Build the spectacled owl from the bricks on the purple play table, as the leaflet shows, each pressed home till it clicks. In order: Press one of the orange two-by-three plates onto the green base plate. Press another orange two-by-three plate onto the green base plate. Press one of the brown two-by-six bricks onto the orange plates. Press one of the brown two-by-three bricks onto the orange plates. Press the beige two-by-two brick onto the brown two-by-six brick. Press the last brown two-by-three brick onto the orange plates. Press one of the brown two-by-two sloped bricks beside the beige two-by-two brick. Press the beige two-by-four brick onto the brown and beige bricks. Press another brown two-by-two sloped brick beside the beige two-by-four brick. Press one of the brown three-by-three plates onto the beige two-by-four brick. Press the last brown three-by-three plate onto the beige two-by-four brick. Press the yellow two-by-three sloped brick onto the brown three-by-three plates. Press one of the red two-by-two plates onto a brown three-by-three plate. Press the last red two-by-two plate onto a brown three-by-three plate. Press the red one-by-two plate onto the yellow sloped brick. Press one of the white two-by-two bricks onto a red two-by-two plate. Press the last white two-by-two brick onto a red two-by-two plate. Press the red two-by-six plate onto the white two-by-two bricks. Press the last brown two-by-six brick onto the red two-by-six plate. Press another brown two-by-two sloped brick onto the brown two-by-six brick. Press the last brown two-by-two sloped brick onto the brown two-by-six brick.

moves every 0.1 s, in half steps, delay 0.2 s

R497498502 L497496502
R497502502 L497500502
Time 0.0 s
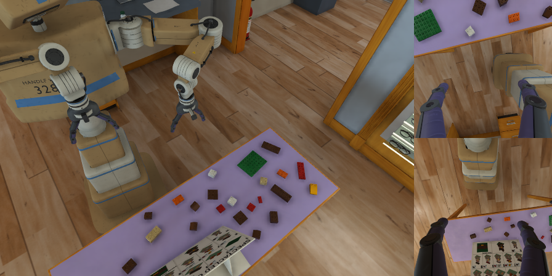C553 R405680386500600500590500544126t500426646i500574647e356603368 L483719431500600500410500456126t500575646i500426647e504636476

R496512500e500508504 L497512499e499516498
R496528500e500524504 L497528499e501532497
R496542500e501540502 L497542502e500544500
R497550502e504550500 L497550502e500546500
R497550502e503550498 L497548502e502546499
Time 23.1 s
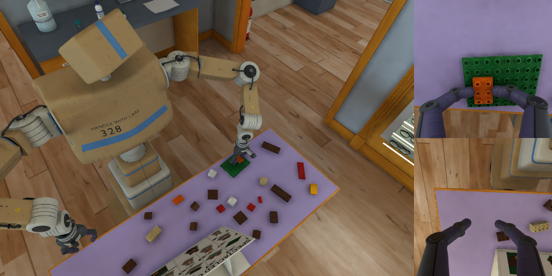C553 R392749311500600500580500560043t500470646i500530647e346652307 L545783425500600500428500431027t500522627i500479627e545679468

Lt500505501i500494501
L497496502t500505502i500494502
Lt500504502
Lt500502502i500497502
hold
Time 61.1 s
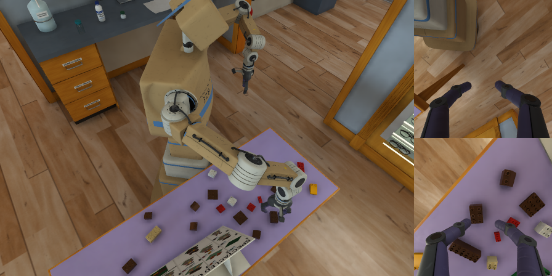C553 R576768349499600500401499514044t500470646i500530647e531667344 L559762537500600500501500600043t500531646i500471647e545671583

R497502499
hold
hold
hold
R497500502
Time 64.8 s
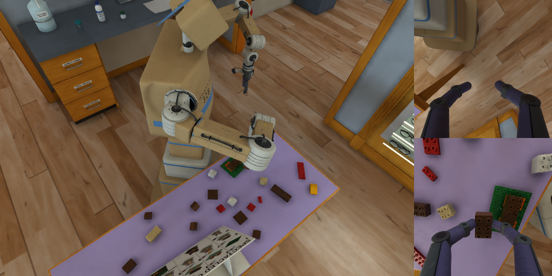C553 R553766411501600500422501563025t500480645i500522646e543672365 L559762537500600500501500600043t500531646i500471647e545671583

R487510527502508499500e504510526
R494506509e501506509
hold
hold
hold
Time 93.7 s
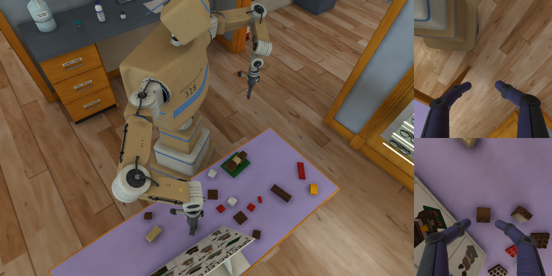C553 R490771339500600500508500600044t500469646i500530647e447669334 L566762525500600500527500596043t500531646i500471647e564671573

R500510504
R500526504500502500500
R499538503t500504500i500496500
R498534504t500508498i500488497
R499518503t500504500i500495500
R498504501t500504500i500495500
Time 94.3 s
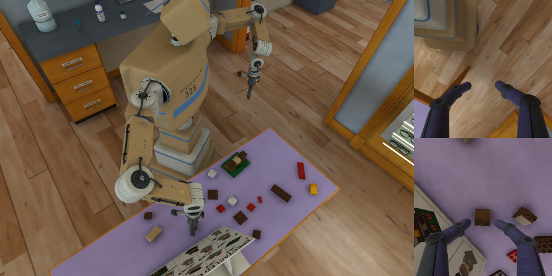C553 R491776339500600500508500600043t500470646i500530647e449671334 L566762525500600500527500596043t500531646i500471647e564671573

Rt500503501i500497501
Rt500504500i500496500
Rt500501500i500499500
Rt500511496i500483494
Rt500523490i500467484
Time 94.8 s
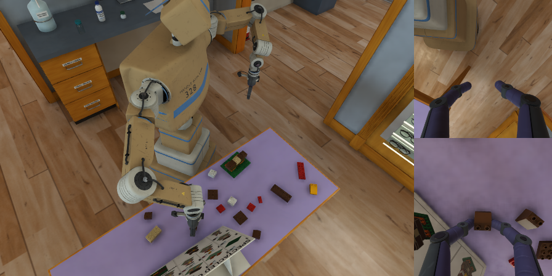C553 R491779339500600500508500600029t500476646i500522647e450672334 L566762525500600500527500596043t500531646i500471647e564671573

Rt500530485i500458475
Rt500529486i500459476
Rt500529486i500459476
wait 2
R498494501
R499488503
R502470506500498500500
R507454515500494500500
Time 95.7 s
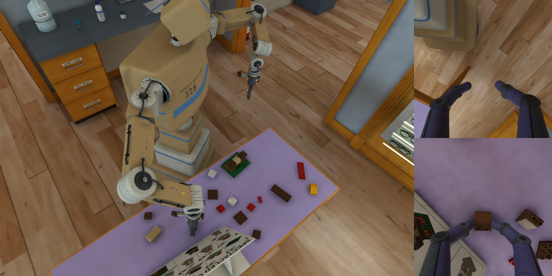C553 R491779339500600500508500600025t500479645i500520646e450672334 L566762525500600500527500596043t500531646i500471647e564671573

R524450542500486500500
R540458570500478500500
R555470593500470500500e581488508
R563478607501464502500
R565484610501462502500
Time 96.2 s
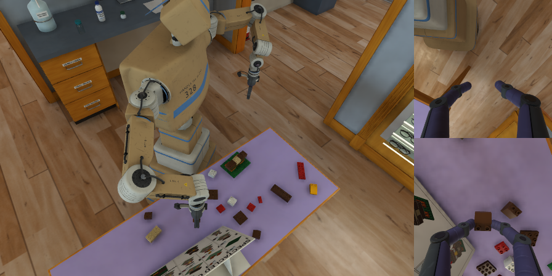C553 R495770347501600500499500600025t500479645i500520646e452669334 L566762525500600500527500596043t500531646i500471647e564671573

R566484615500460500500 L498498501
R567482616500460500500
R565482613500462500500
R566484615500462500500e611496574
R566484615502462499500e603494584
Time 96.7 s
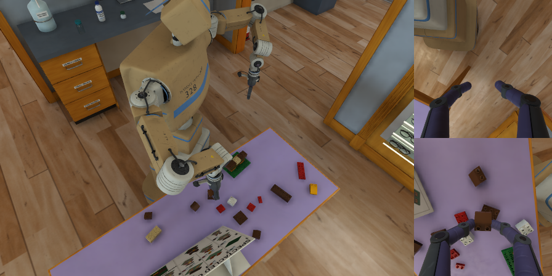C553 R512765375500600499466501594025t500479645i500520646e481668342 L566762525500600500527500596043t500531646i500471647e564671573

R564484611502462499500e594490592
R558488603502466499500e575496588
R544498576500474500500
R528506551502482499500
R513510525502490499500
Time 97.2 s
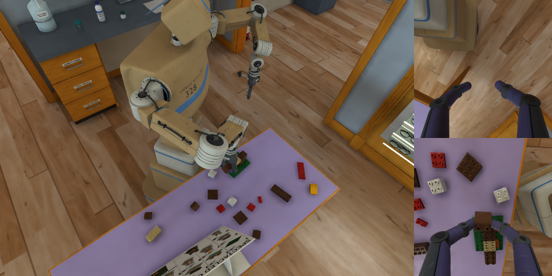C553 R529762404500600500437500578025t500479645i500520646e506667363 L566763526500600500527500596043t500531646i500471647e564671573

R503504508
hold
hold
hold
hold
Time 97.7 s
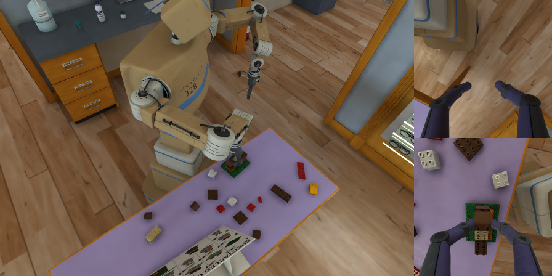C553 R533764411500600500431500572025t500479645i500520646e510669370 L566762525500600500527500596043t500531646i500471647e564670573

R498498497
R497498495
hold
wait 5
R497502499
R496504498
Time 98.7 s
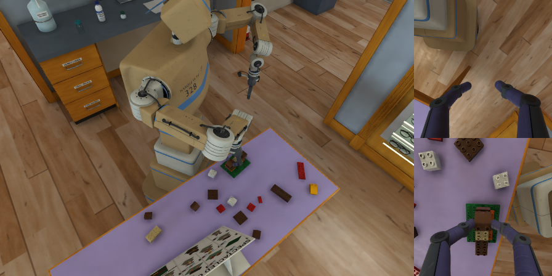C553 R533764410500600500431500572025t500479645i500520646e510669370 L566763526500600500527500596043t500531646i500471647e564670573

R496506498
R497506499
R497508499
R497508499
R497508499
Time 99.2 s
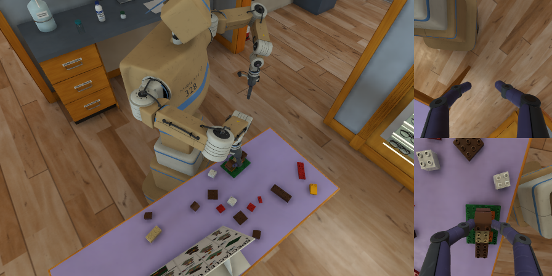C553 R533765410500600500431500572025t500479645i500520646e510670370 L566762525500600500527500596043t500531646i500471647e564670573

R496512498
R496514498
R496514498
hold
hold
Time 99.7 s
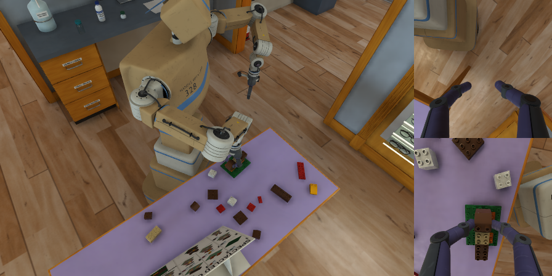C553 R533767410500600500431500572024t500479644i500520645e510671370 L566762526500600500527500596043t500531646i500471647e564670573

R497506499t500522491i500467485
R497502499t500508498i500488497
R497500499t500499500i500501500
R497498499t500497500i500502500
Rt500495500i500504500
Rt500492500i500507500
R497494499t500493501i500508501
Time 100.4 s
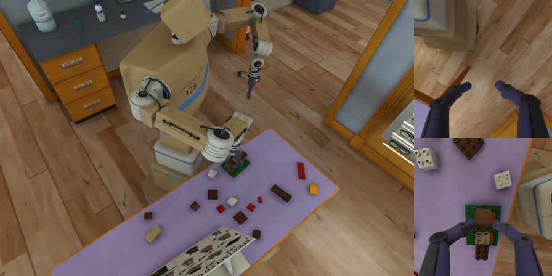C553 R533767410500600500431500572030t500476645i500523646e510671370 L566763525500600500527500596043t500531646i500471647e564670573

R496488498t500496501i500505501
R490472492t500499501
R482460483
R462464458
R438476433500498500500
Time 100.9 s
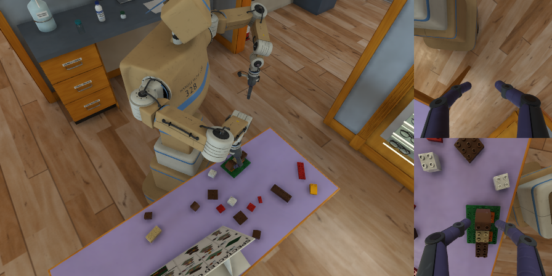C553 R532763409500600500431500572044t500469646i500530647e509669369 L566762526500600500527500596043t500531646i500471647e564670573

R420494411500496500500
R411504400
R406510396499496503500e397498416
R404510397499496503500e385494424
R405510399498496501500
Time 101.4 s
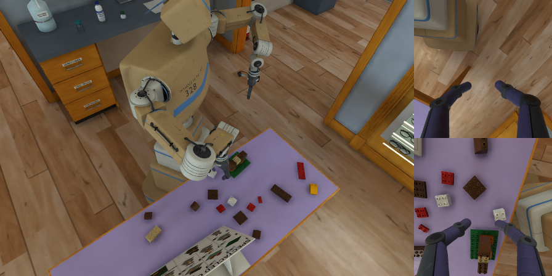C553 R515760389501600500429500571044t500470646i500530647e494666351 L566762525500600500527500596043t500531646i500471647e564670573

R402510399500496500500
R399510401500496500500
R398510403500496500500
R395510410498496501500
R392510412498496501500
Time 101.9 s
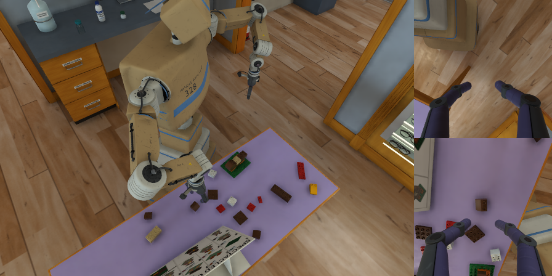C553 R490763363501600501427500568044t500470646i500530647e458666335 L566762525500600500527500596043t500531646i500471647e564670573

R391510418498496501500
R389510419498494501500
R387512420e390508546
R395512424498496501500
R422516445
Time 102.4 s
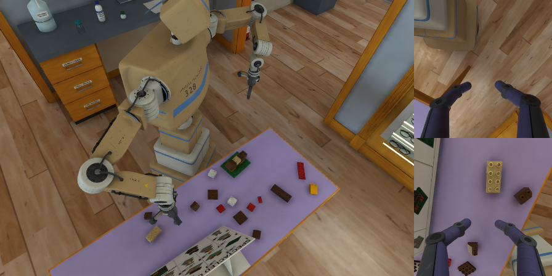C553 R463767341500600500424500565044t500470646i500530647e421667338 L566762525500600500527500596043t500531646i500471647e564670573

R449518464497496499500
R474514481
R490506495
hold
hold
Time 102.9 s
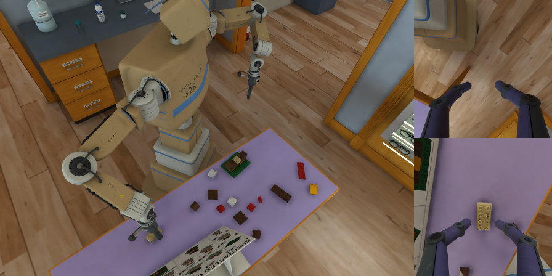C553 R448771330501600500423500563044t500470646i500530647e407668345 L566762525500600500527500596043t500531646i500471647e564670573

hold
hold
hold
R500496504
hold
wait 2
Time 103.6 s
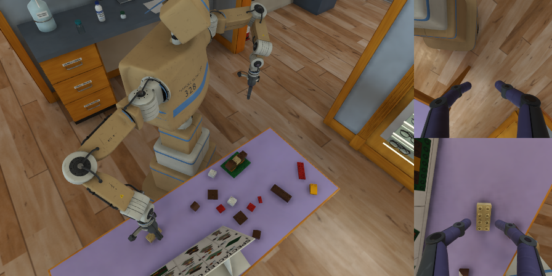C553 R448771330500600500423501563044t500470646i500530647e407668345 L566762525500600500527500596043t500531646i500471647e564670573

R499502503
R500508504
R500524504
R499536503t500504500i500496500
R499530503t500508498i500488497
R499516503t500504500i500495500e520496487
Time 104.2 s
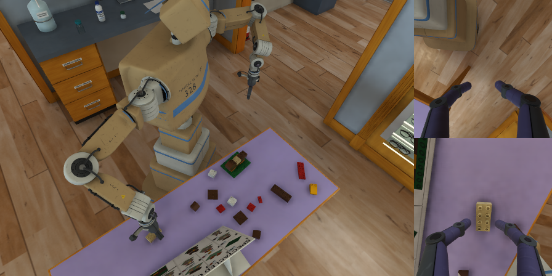C553 R448774331500600500423500563044t500470646i500530647e409668344 L566762525500600500527500596043t500531646i500471647e564670573

R498506501t500504500i500495500
Rt500503501i500498501
Rt500504500i500496500
R499496503t500501500i500498500
Rt500512496i500482494
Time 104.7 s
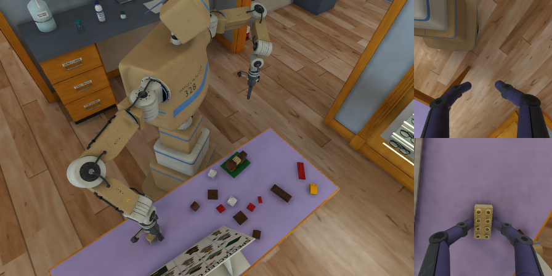C553 R448779331500600500423500563030t500477646i500523647e413667342 L566762525500600500527500596043t500531646i500471647e564670573

Rt500523490i500466484
Rt500530485i500458475
Ri500459476
R498496501t500530486i500458476
R498494501t500529486
R499488503
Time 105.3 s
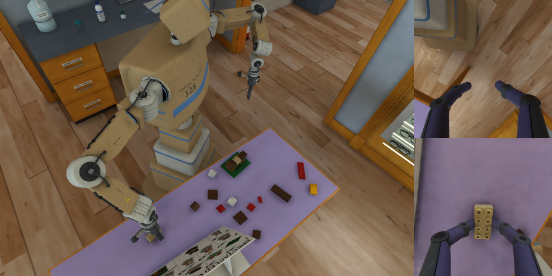C553 R448779331500600500423501563025t500479645i500520646e413667342 L566762525500600500527500596043t500531646i500471647e564670573

R503470505
R512454511
R534450528500502500500
R559456548
R583466563501502502500
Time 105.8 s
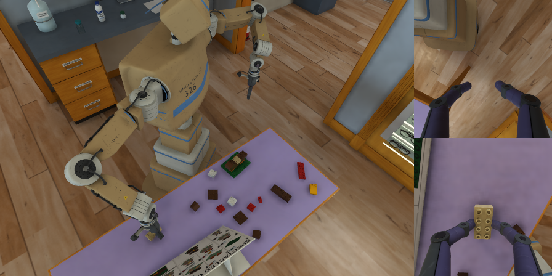C553 R449774331501600499423501563025t500479645i500520646e410667344 L566762525500600500527500596043t500531646i500471647e564670573

R597476574501504502500
R603482579
R604482581502504499500
R601480580
R597480583500504500500
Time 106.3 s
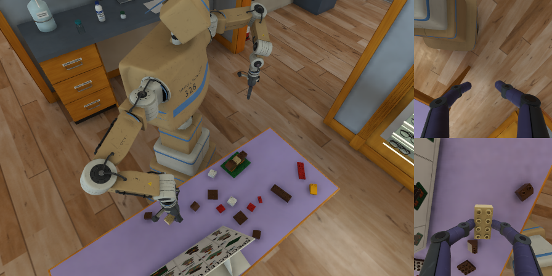C553 R470766347500600499424500565025t500479645i500520646e427667337 L566762525500600500527500596043t500531646i500471647e564670573

R599480589500504500500e657498505
R596482591e656494522
R593480595502504499500
R588482598e638494550
R587482596502504499500e631488564
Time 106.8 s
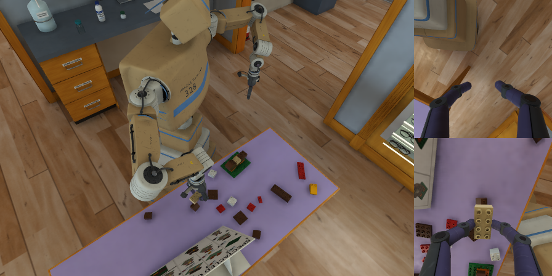C553 R496762369500600499426501567025t500479645i500520646e463668336 L566762525500600500527500596043t500531646i500471647e564670573

R587482599e625480577
R584482596502504499500e612474587
R586486597
R587490596502502499500
R583494594502502499500
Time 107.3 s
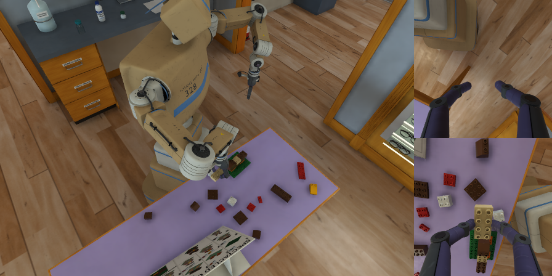C553 R519758394500600500428500570025t500479645i500520646e496664353 L566763525500600500527500596043t500531646i500471647e564670573

R575502585502504499500
R561514570
R538524545
R517530520
R505522504
